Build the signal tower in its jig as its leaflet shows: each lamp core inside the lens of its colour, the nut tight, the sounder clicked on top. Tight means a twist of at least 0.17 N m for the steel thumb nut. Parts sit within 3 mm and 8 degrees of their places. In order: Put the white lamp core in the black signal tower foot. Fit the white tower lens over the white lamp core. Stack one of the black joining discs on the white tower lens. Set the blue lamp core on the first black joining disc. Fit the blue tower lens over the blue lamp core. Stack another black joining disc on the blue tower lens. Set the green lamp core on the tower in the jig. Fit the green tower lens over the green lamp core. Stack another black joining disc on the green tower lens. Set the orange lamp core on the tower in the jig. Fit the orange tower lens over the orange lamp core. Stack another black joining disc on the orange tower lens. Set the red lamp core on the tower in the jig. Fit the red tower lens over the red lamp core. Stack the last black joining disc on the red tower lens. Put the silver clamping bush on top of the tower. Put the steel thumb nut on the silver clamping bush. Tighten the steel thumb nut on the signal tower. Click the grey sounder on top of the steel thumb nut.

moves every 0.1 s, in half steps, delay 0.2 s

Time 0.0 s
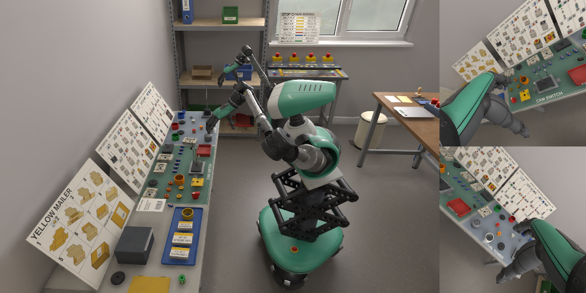C534 R510659658499600500401499487096t515488623i521606624m504606625r487607622l472604602e581679674 L496667535501600500599499513096t515512623i521394624m504394625r487393622l472396602e548641460

hold
R503494501 L502492499e496504500
R504480500e496490500 L504478500e488506504
R506464499499500503500e494476501 L505462502501500502500e483502506
R506450499e496460502 L505448502499500503500e488492511
R504444500e498452501 L504444500e491484513
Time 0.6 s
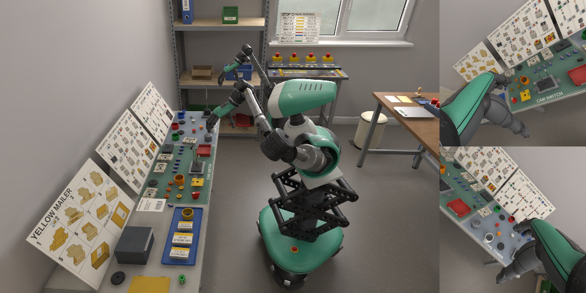C534 R510656658499600500401499487096t515488623i521606624m504606625r487607622l472604602e580678674 L496664535501600500599499513096t515512623i521394624m504394625r487393622l472396602e547642460

R503460501e503458501 L504458498e496484509
R498466501e507462501 L499468498e498482505
R497468499e512462501 L498468501e503478505
R500464500e510460502 L501464502e501476506
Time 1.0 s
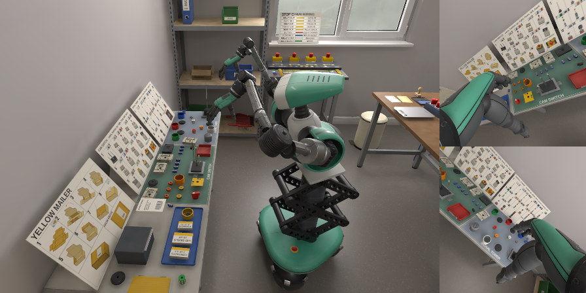C534 R511647658498600500401498487096t515488623i521606624m504606625r487607622l472604602e580670674 L497654535500600500599500513096t515512623i521394624m504394625r487393622l472396602e545639463

R502466499e510460502 L502464499e503478505
R500464500e510460502 L500464500e503478505
R499466498e510460502 L497466499e504478507
R500468500e510462502 L498470501e503480505
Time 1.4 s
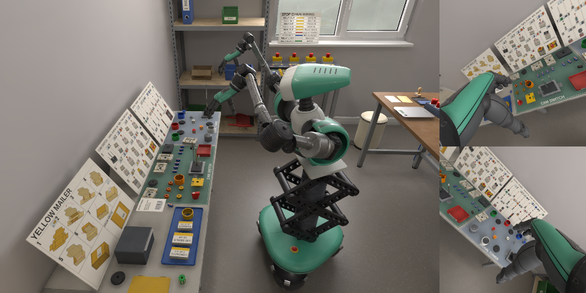C534 R511640658498600500401498487096t515488623i521606624m504606625r487607622l472604602e581662674 L497647535500600500599500513096t515512623i521394624m504394625r487393622l472396602e546635464

R498470501e510464502 L500472500e503482505
R497472499e510464502 L500472500e501482506
R499470498e510462502 L499470498e501484506
R499468498e510460502 L497470499e503488510
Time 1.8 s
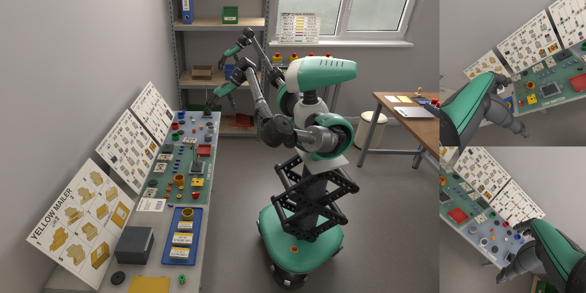C534 R511634658498600500401498487096t515488623i521606624m504606625r487607622l472604602e583654674 L496642535500600500599500513096t515512623i521394624m504394625r487393622l472396602e547630466

R497468499e507458501 L497470499502500499500e499490512
R496476500501500497500e510462502 L497478499e498500514
R496490500e510474502 L497490499e497508513
R497498499e505492502 L497500499e497510508
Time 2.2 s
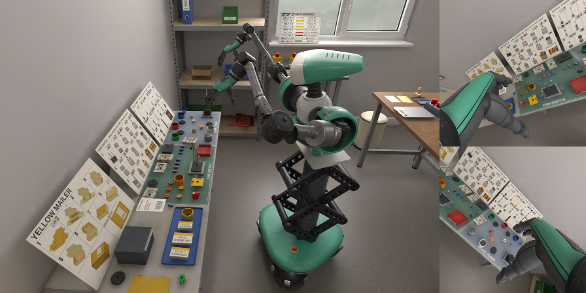C534 R510627658498600500401498487096t515488623i521606624m504606625r487607622l472604602e585646674 L496635535500600500599500513096t515512623i521394624m504394625r487393622l472396602e547628468

Re498504501
hold
hold
hold
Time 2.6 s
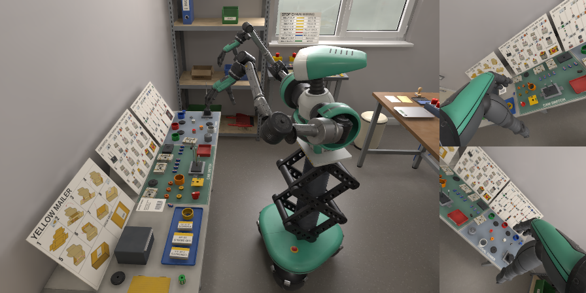C534 R510627658500600500401500487096t515488623i521606624m504606625r487607622l472604602e586643675 L496635535500600500599500513096t515512623i521394624m504394625r487393622l472396602e546629469

hold
R502500499498498501500
R499504498497498499500 L500498500
R496508497496498497500
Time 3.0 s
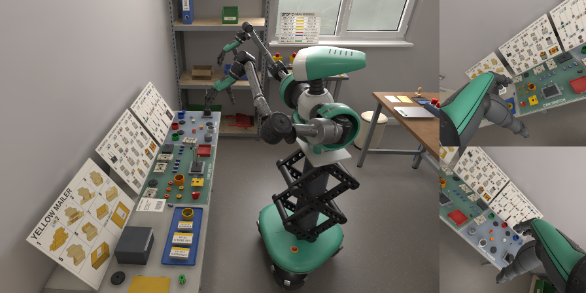C534 R510627658499600500401499487096t515488623i521606624m504606625r487607622l472604602e586643674 L496635535500600500599500513096t515512623i521394624m504394625r487393622l472396602e546629469

R496510496495496498500
R496514493492494497500
R495518491492492497500e496512500 Le501500502
R492520488489490496500e493514499 Le501500502
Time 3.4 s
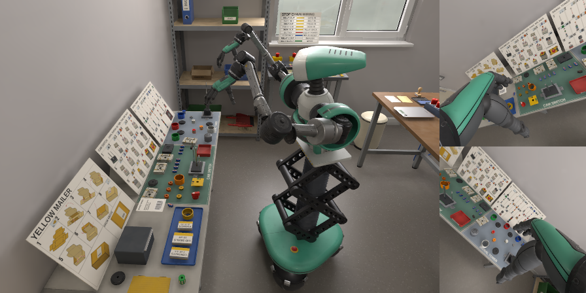C534 R509629657500600497401500484096t515488623i521606624m504606625r487607622l472604602e586643675 L495635535500600500599500513096t515512623i521394624m504394625r487393622l472396602e546629469

R490522485489490496500e490516498 Le501500502
R487522479487488496500
R487526475487486496500
R487526471484486495500
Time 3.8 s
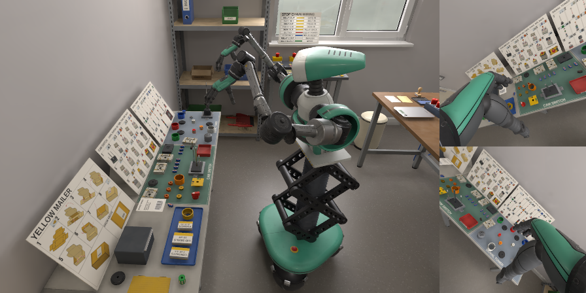C534 R507633654504599490403502478096t515488623i521606624m504606625r487607622l472604602e585646674 L495635535500600500599500513096t515512623i521394624m504394625r487393622l472396602e546629469

R485524465485484496500
R483522462485484496500
R484520459487482496500
R485518456487482496500
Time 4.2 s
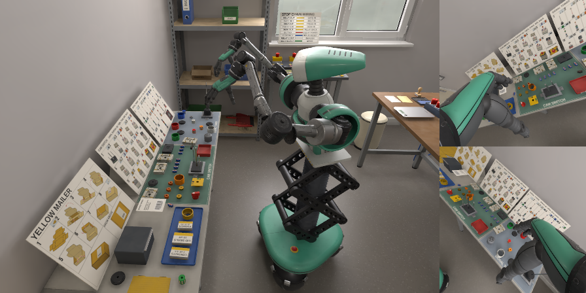C534 R505638648509598481406502467096t515488623i521606624m504606625r487607622l472604602e585647674 L496635535500600500599500513096t515512623i521394624m504394625r487393622l472396602e546629469

R484514454487482496500
R485512452487482497500e494476496
R486510454489484496500e494472496
R489506456490484498500
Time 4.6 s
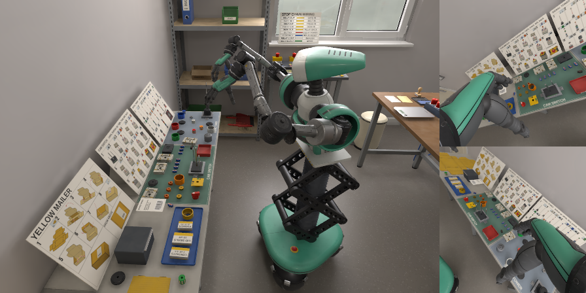C534 R502642638515595474411502455096t515488623i521606624m504606625r487607622l472604602e583644674 L496635535500600500599500513096t515512623i521394624m504394625r487393622l472396602e546629469

R491506460492486497500
R491502464495488498500
R493500468495490498500
R495500473495492498500
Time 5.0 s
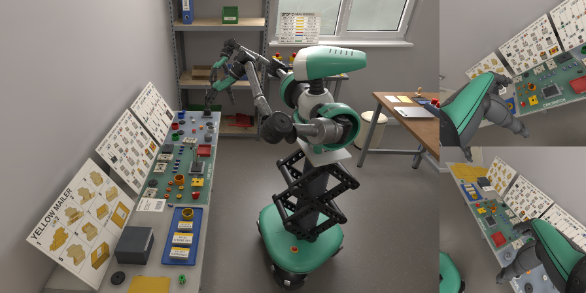C534 R499643629521593470416501445096t515488623i521606624m504606625r487607622l472604602e582638673 L496635535500600500599500513096t515512623i521394624m504394625r487393622l472396602e546629469

R496500479497494499500e502466495
R498500487498496501500e521434492
R499496494498498501500
hold
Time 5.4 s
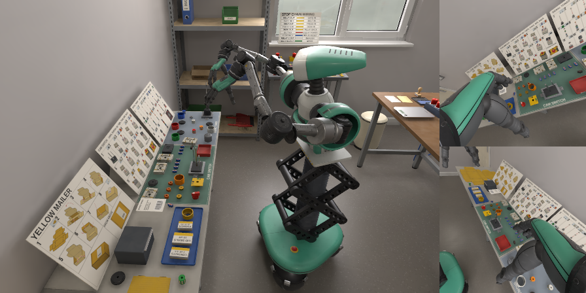C534 R498644624524592469420501441096t515488623i521606624m504606625r487607622l472604602e580634672 L495635535500600500599500513096t515512623i521394624m504394625r487393622l472396602e546629469

hold
hold
hold
hold
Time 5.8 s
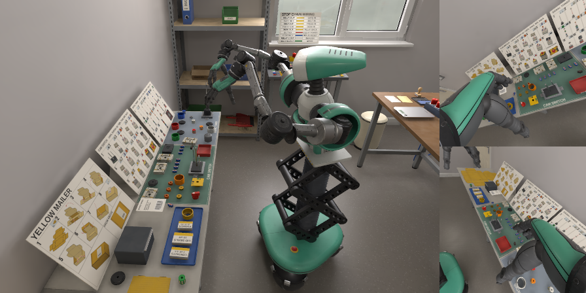C534 R498644624524592469420500440096t515488623i521606624m504606625r487607622l472604602e583626671 L496635535500600500599500513096t515512623i521394624m504394625r487393622l472396602e546629469

R502498499
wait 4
R502498504
hold
hold
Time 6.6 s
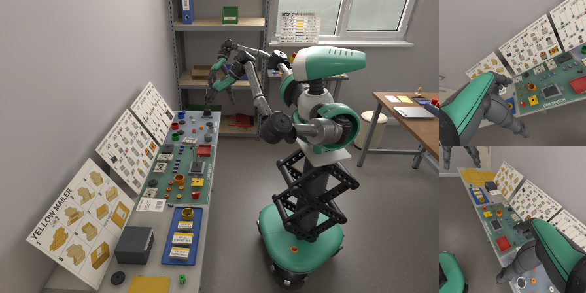C534 R498644624524592469420500440096t515488623i521606624m504606625r487607622l472604602e583627671 L495635535500600500599500513096t515512623i521394624m504394625r487393622l472396602e546629469

hold
R500498500
Ri498500500m500487500r500495501
Ri496500500m500461491r500472499l501485506
Ri495500500m501443468r501440477l505454502
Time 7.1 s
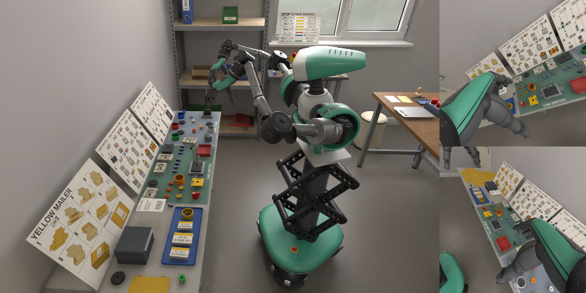C534 R498643624524592469420500440096t515488623i521606624m504606625r487607622l472604602e583627671 L496635535500600500599500513096t515512623i521394624m504394625r487393622l472396602e546629469

Rm502453454r502441452l507437478
Ri498500500m502477460r505466447l506452454
Rr502492467l504481457
Rm501499492
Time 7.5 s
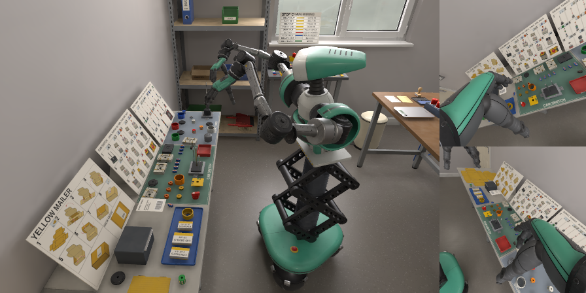C534 R498643624524592469420500440074t515488623i516605624m505549596r488548600l475558604e583627671 L496635535500600500599500513096t515512623i521394624m504394625r487393622l472396602e546629469

Rl501500496
Rm500500499r500500499l501500498 B501499499
B506495496
Rl500501498 B513489490
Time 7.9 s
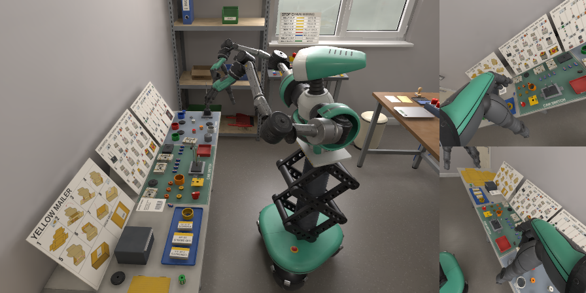C534 R498643624524592469420500440072t515488623i516605624m507544574r490540567l479539562e583627671 L496635535500600500599500513096t515512623i521394624m504394625r487393622l472396602e546629469

L496502504499500498500 B521482483
B527475478
B533470474
B536467471
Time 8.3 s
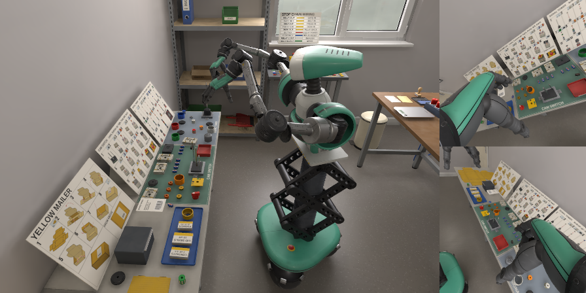C534 R497643628523592469419500442072t515488623i516605624m506544574r490540566l479539560e581627676 L493634539500600501599500511096t515512623i521394624m504394625r487393622l472396602e539629474

B538465469
B538465470
B536467471
B532471474
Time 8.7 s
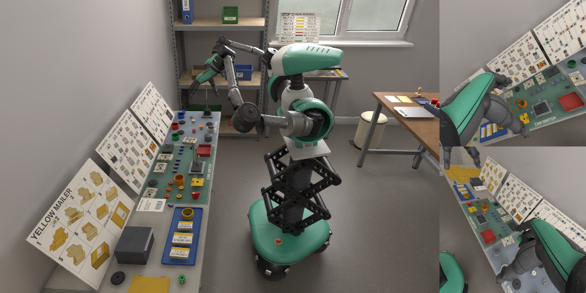C534 R488643648521592467415500448072t515488623i516606624m506544574r490540566l479539560e575627689 L477635560501600500600499503096t515512623i521394624m504394625r487393622l472396602e518629492

B527475478
B521482484
B514488489
hold
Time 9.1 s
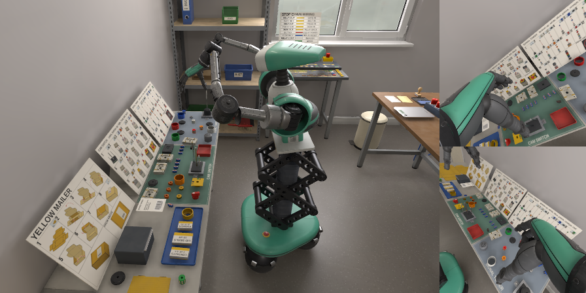C534 R480644670518592465411500455072t515488623i516606624m506544574r490540566l479539560e571627702 L462635582501600500600499496096t515512623i521394624m504394625r487393622l472396602e500629510

hold
hold
hold
hold
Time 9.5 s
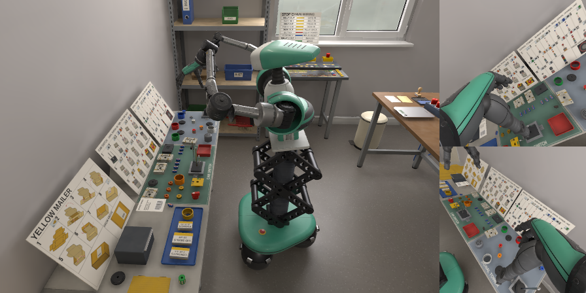C534 R478644677517592464410500457072t515488623i516606624m506544574r490540566l479539560e570627706 L458635590501600500600499493096t515512623i521394624m504394625r487393622l472396602e495629515

hold
hold
hold
R494520501500508500500t500501500i500499500
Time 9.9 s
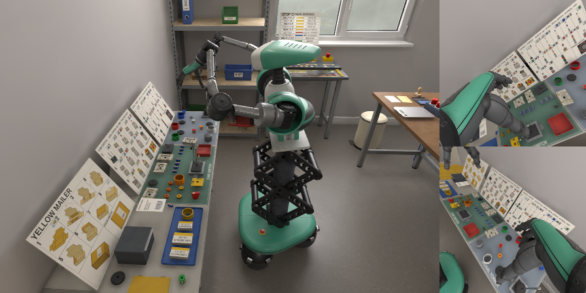C534 R478643676517592465410500457072t515488623i516606624m506544574r490540566l479539560e570627706 L458635589501600500600499493096t515512623i521394624m504394625r487393622l472396602e495629514

R485544505500516500500t500505502i500495502r500500499
R478562509500522500500t500522504i500479504m500500498r500500498l500500498
R478562509500524500500t500506501i500495501m499500500r499500500l500500499
R477562507500524500500t500505501i500495501m500499500r499500500
